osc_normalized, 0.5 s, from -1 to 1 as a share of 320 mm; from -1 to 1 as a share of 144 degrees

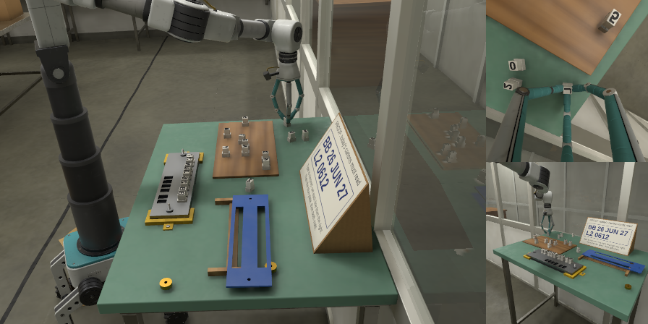R 688 -288 29, 0 0 -100, 41 91 0, 12, tips 0 -13 199, 12 10 199, -7 4 197. Base. Camera 8 -1524 680, 33 80 -50, 91 -40 -5

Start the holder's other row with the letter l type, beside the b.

[-0.005, -0.002, 0.136, 0.000, 0.000, 0.000, 1.00, 0.000, -0.010, 0.005, 0.015, 0.001, 0.007, -0.019, 0.011, 0.007, 0.000, 0.000, 0.000]
